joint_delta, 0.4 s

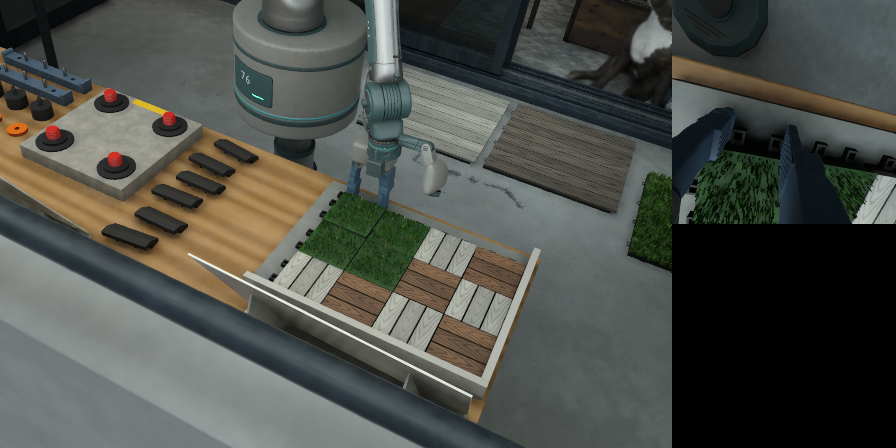R joints -67 48 107 9 22 43, 227 506 29, -3 8 -100, -28 96 8, 55. Torso joints 282. Base. Camera 1064 1111 919, -55 -48 -68, -71 70 8

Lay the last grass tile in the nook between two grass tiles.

R500506498502497498511 B500500500
